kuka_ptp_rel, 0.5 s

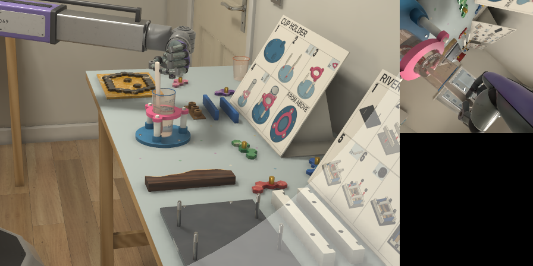R joints 7 87 228 -89 -90 4, 695 -305 189, -69 -72 -2, 72 -69 0, 0, tips 17 37 104, 19 58 103, 7 33 70, -8 29 64, -17 31 56. Torso joints 600. Base. Camera 818 -1889 659, 0 93 -37, 100 2 4

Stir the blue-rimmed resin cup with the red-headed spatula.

PTP_REL {A1 -2.94, A2 0.10, A3 22.1, A4 0.17, A5 -2.94, A6 -0.04}
SET_index({index_x -0.1, index_y 0.9, index_z 1.5})
